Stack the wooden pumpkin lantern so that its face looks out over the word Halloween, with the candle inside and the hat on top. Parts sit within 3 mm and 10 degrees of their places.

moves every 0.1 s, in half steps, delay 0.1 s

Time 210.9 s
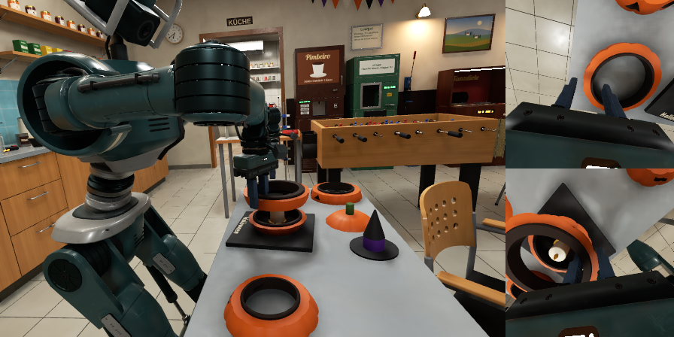C514 R499570408500600499435499424026e487500335 L512573499500600500491500400046e465498556

R500544500502502500500e503514503
R500532500e501510504
R500520500
R500514500
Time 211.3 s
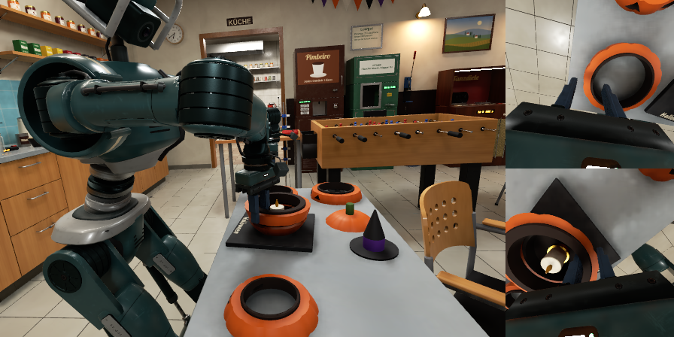C514 R499576408500600500434500425026e487503336 L512573499501600500491500400046e465499556

R500508500
hold
hold
R500500502 L498518502
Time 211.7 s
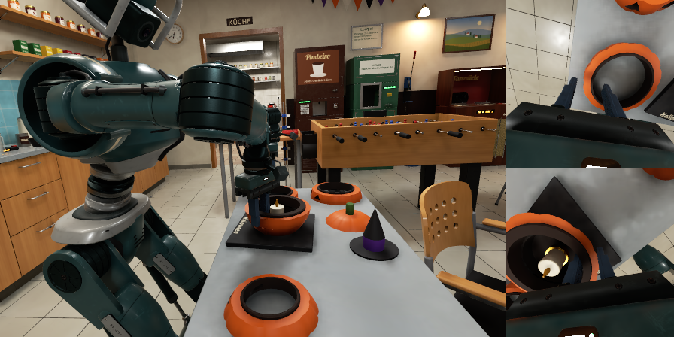C514 R499578408500600500434500425026e487504336 L512573499500600500491500400046e465499556

L497536503
L498548502
R500502500500500500518 L498552502
L498544502
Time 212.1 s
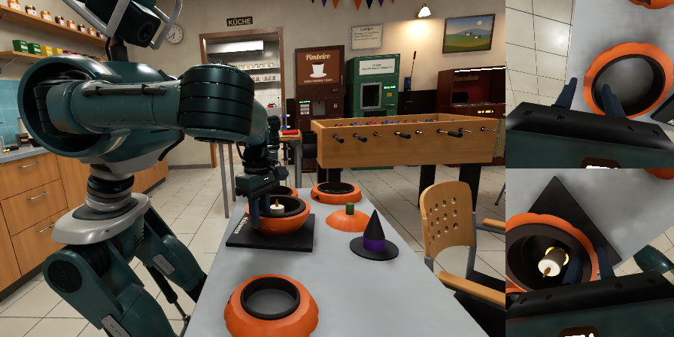C514 R499578408500600500434500425030e487504336 L512583499500600500491500400046e467502555

L498528500e509504494
L500514500e507496496
Le503498497
hold
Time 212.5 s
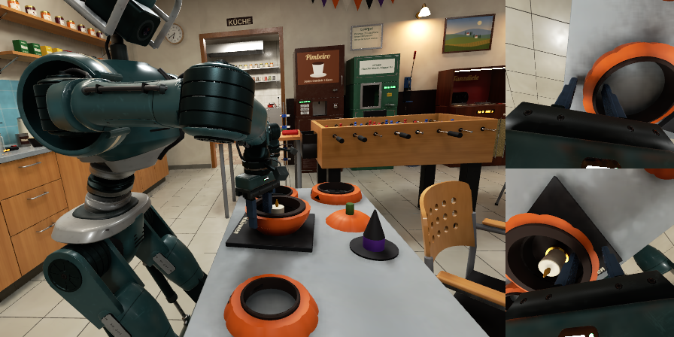C514 R499578408500600500434500425044e487504336 L511587499500600500491500400046e468502554

L500500500500500500466
L500500500
hold
hold
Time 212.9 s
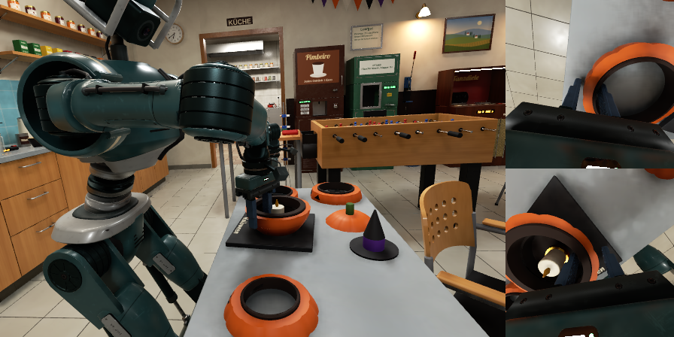C514 R499578408500600500434500425044e487504336 L511587499500600500491500400023e468502554

hold
hold
R500496500
R500478498
R499456494498498500540
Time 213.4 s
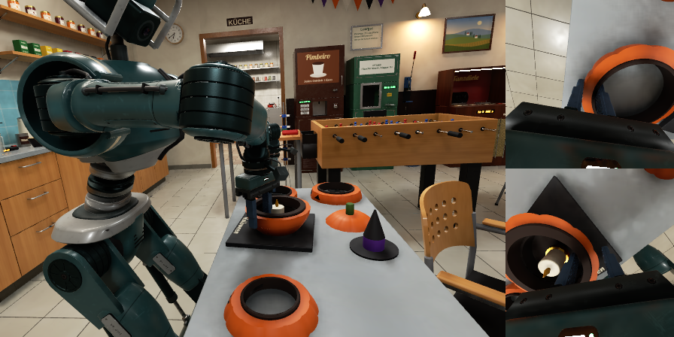C514 R499577408500600500434500425044e487503336 L511587500500600500491500400022e468502554

R500440471498498500540
R502436446500498500540
R502464420500496500540
R503500405500494500540 L500496500
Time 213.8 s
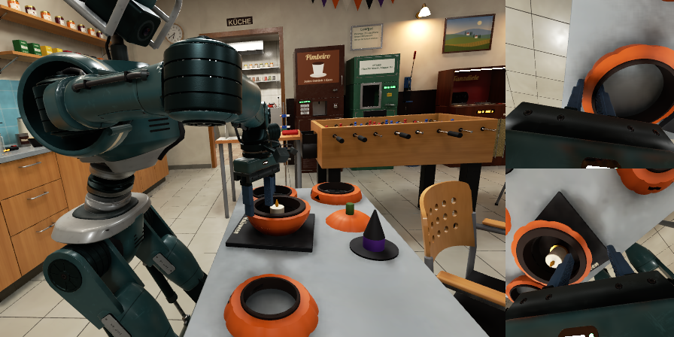C514 R499564397500600500436500423076e480496325 L511587500500600500491500400022e468502554

R505520396500494500534 L500480500
R503526397500494500500 L501456496
R503528397500494500500 L501432485
R503528399500496500500e427506449 L500416473e500490500
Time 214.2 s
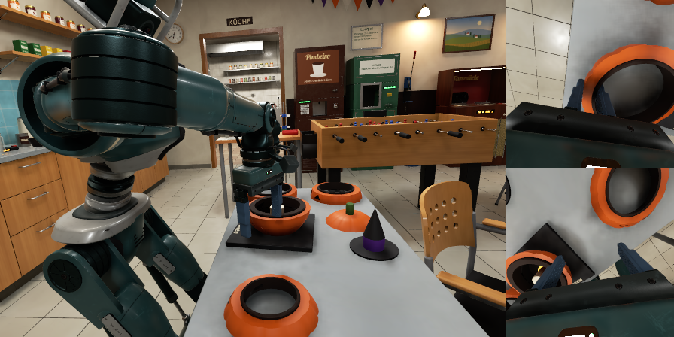C514 R499569376500600500439500421107e463500309 L511581499500600500491500400022e467500555

R504528401500496500500 L501418452500502500500e520472487
R503526407498496500500 L501432434
R504520427498496500500 L504448417500504500500
R503512452 L505466405
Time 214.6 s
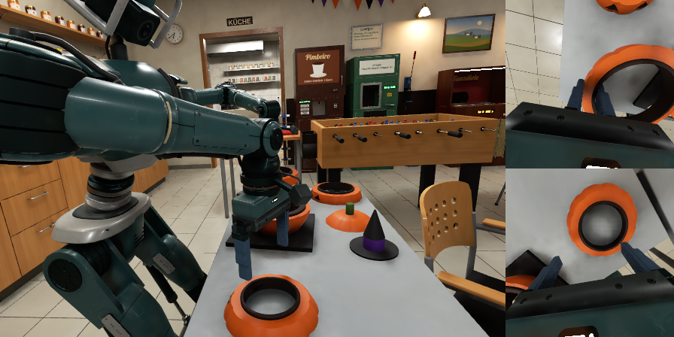C514 R500575354499600500442500418110e449501302 L512563485501600501489501401022e475494549

R500506475 L504478403498504500500
L503482399498504500500e568480429
L503484399498504500500e564478422
L503482399498504500500
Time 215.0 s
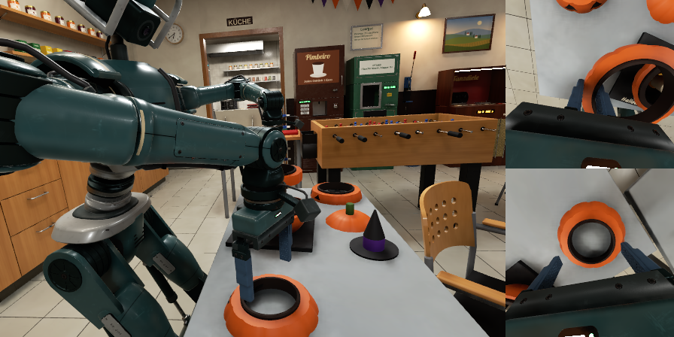C514 R500576350499600500442499418110e447501301 L512559465500600501486501401022e490490533

L504482403
L504486411498504500500
L503488432
L502492454
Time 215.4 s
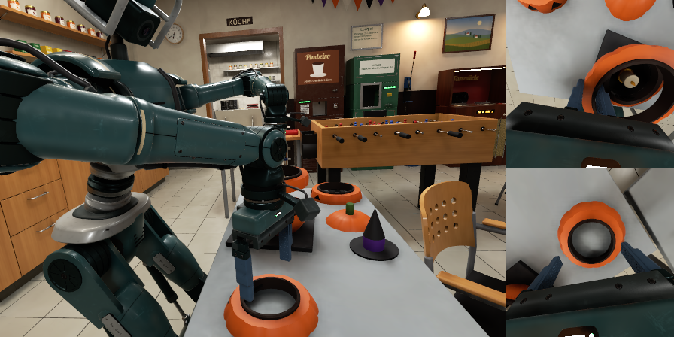C514 R500576350499600500442499418110e447501301 L513556445500600501483500401022e499488517

L501496477
hold
hold
hold
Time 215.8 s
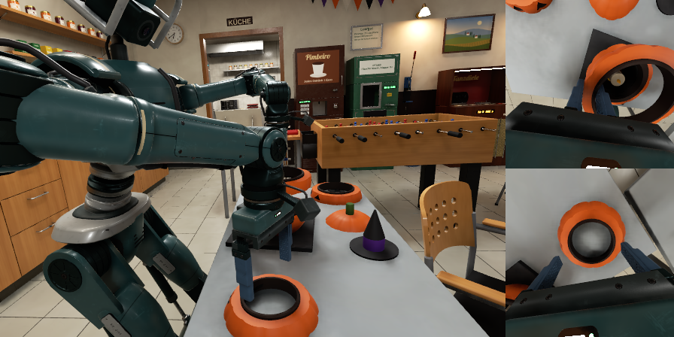C514 R500576350499600500442499418110e447501301 L513555441500600500483500401022e500488514

L496514501
L494530499500498500500
L496544499
L496548499500498500500e505520495
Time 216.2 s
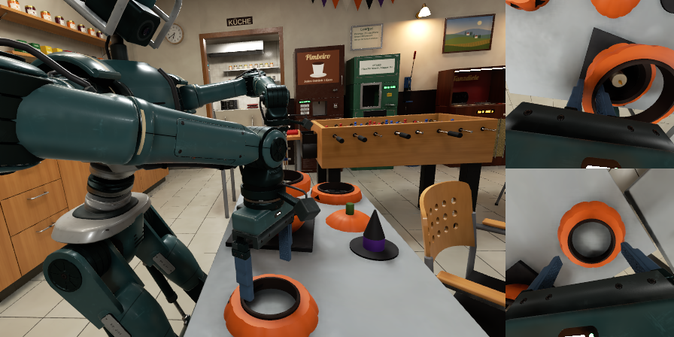C514 R500576350499600500442499418110e447501301 L512561441500600500484500401022e501491514

L498542500e503516497
L500530500e502514500
L500522500e502510498
L500516500
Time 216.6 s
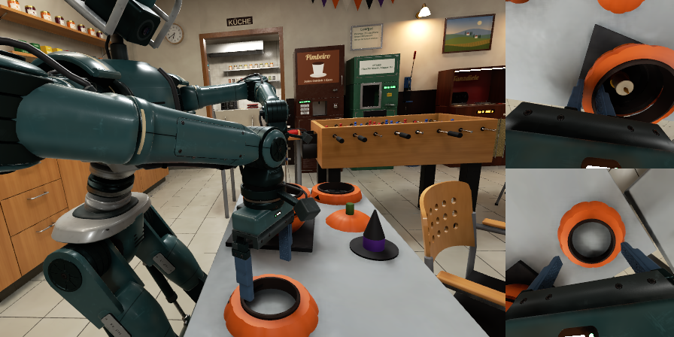C514 R500576350499600500442499418110e447501301 L511568441500600501485500401022e502494513

hold
R500500500
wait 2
L500500498
L502502498
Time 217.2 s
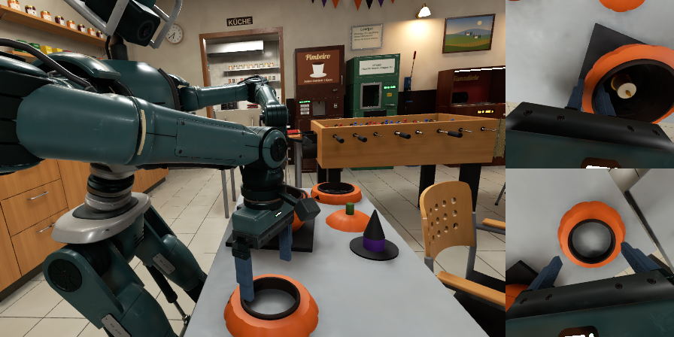C514 R500576350499600500442499418110e447501301 L511570440500600500485500401022e502495513

hold
L502502500500500500518
hold
hold
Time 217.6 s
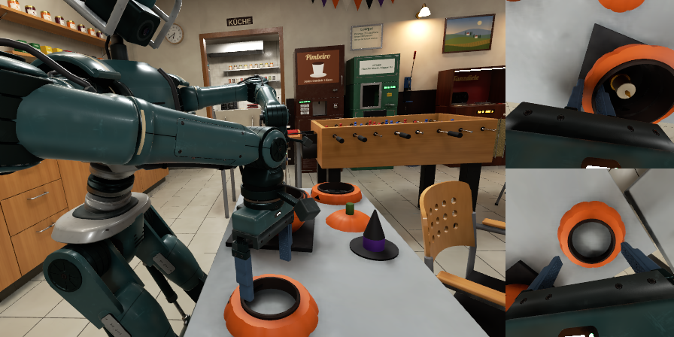C514 R500576350499600500442499418110e447501301 L512570440500600500485500401029e502495513

hold
L498496498
L498478498
L503460503500498500512
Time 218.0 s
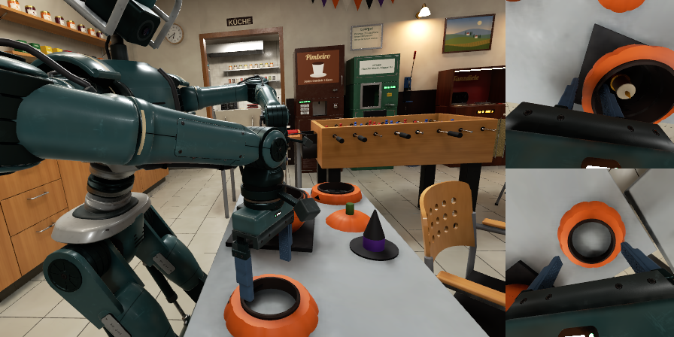C514 R500576350499600500442499418110e447501301 L511569440500600500485500401040e502494513

L517452521500496500500
L532454540500494500500
L548480559500492500500
L560510572500490500500
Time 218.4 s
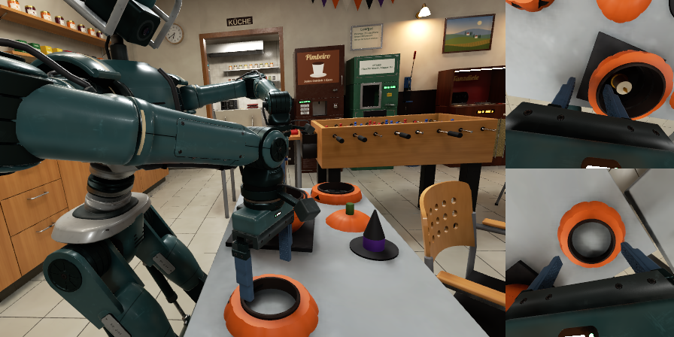C514 R500576350499600500442499418110e447501301 L517559446500600500488500401052e498491520

L565522577500488500500
L565524577500488500500
L563522578500488500500e484508528
L563522576500488500500
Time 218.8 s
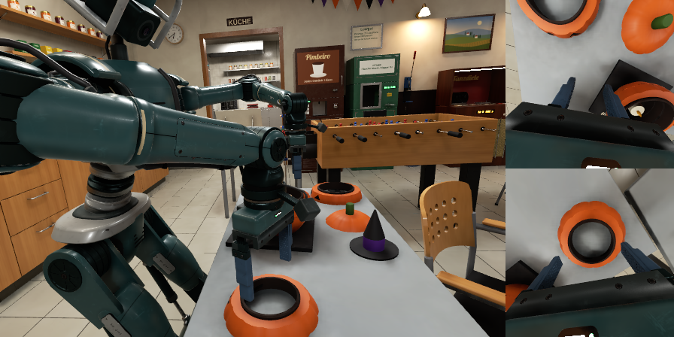C514 R500576350499600500442499418110e447501301 L531564463500600500497500400052e494494528

L565522575502488498500
L565524577502488500500
L563522578500488500500
L563520576500488498500
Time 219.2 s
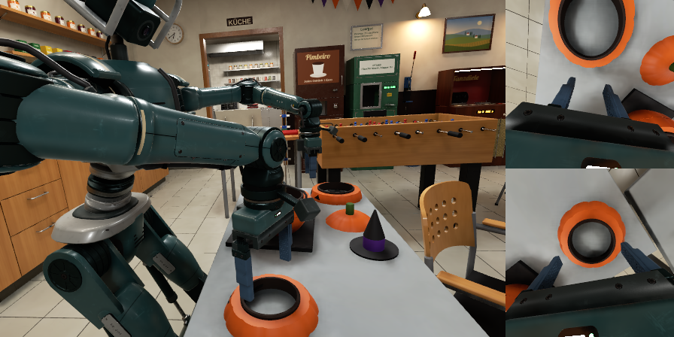C514 R500576350499600500442499418110e447501301 L546569480500600500507500400052e493497531

L562520572500488498500
L556520567500490500500
L543514552502492500500
L529510536502494500500
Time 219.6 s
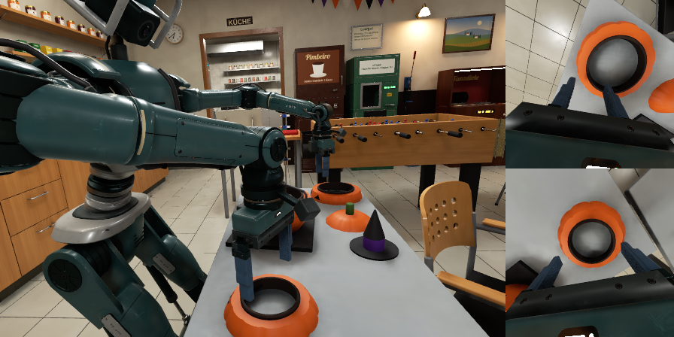C514 R500576350499600500442499418110e447501301 L560574497500600500516500401052e494501529

L516504517
hold
hold
hold
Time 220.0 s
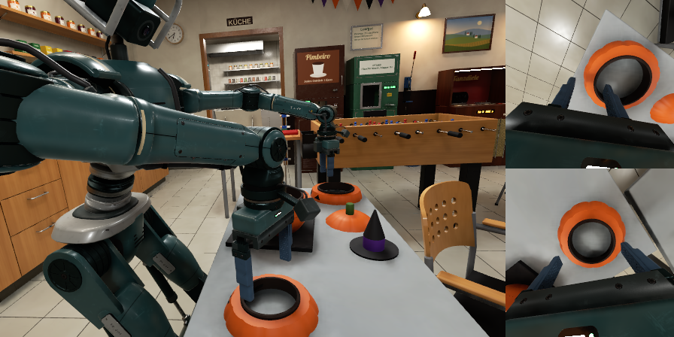C514 R500576350499600500442499418110e447501301 L562574499500600500517500401052e495502528

L500516500
L502534500
L502546500
L500550500
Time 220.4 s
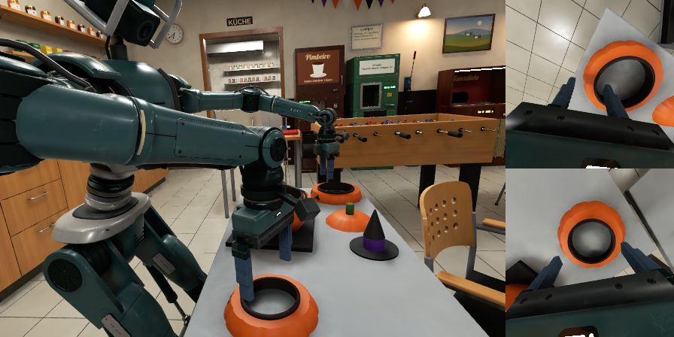C514 R500576350499600500442499418110e447501301 L562579499500600500517500401052e495505527

L500542500
L500526500
L500512500
hold
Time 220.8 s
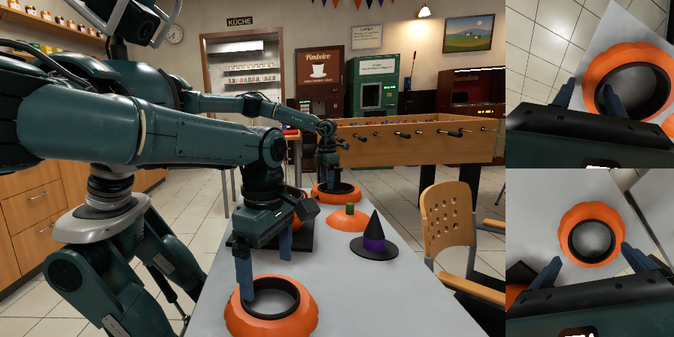C514 R500576350499600500442499418110e447501301 L562587498500600500517500401052e496508526

hold
L500500500500500498465
hold
hold
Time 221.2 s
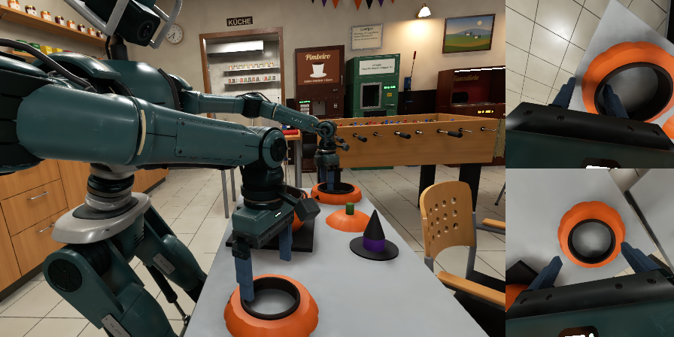C514 R500576350499600500442499418110e447501301 L562587499501600500517500401038e496508526

hold
hold
L500500500
L500498500
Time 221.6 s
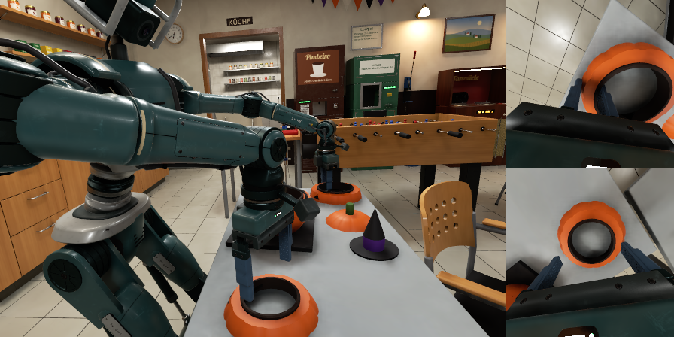C514 R500576350499600500442499418110e447501301 L562587499501600500517500401029e496508526

L500480500
L500458498
L493434489e495462513
L485416481498504500500e491454516
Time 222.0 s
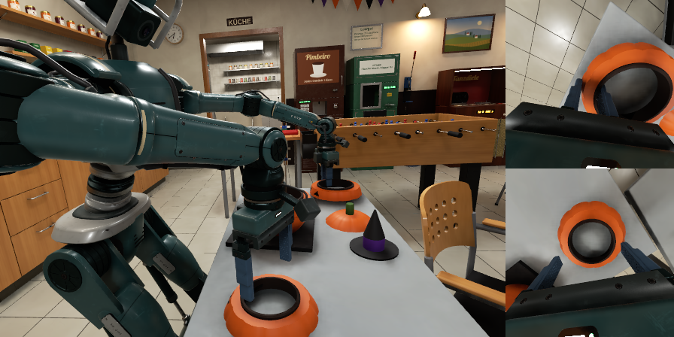C514 R500576350499600500442499418110e447501301 L562581498501600500517500401028e495503528

L474416467500506502500e489452515
L462428451500508500500e487458515
L451444437498512500500
L445460433498514502500
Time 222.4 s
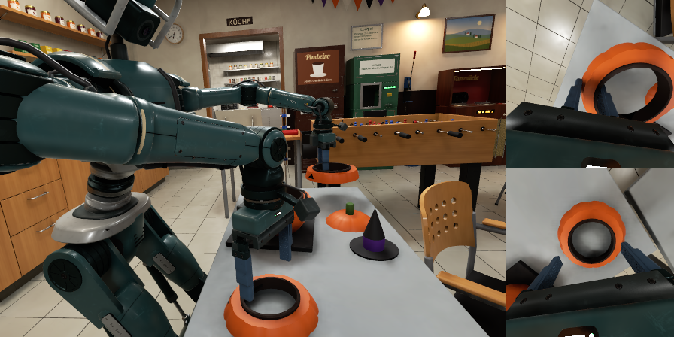C514 R500576350499600500442499418110e447501301 L555564490501600500511500401028e492495531

L442472427498514502500
L439476424498514500500
L439478424500514500500
L440480426500516500500
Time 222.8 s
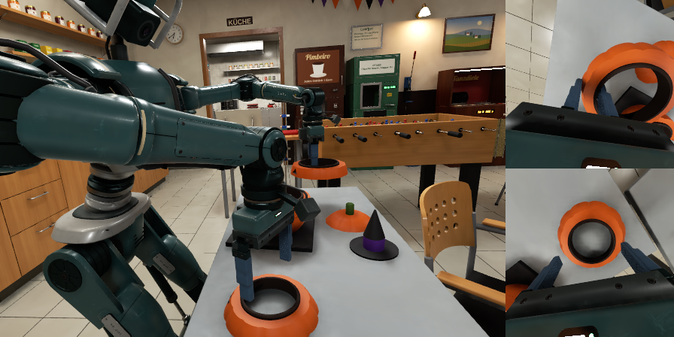C514 R500576350499600500442499418110e447501301 L541558474500600500501500400028e493491530

L439480424498516500500
L439478424498514500500
L439478424498514500500e517480465
L440480426498514500500e517476459
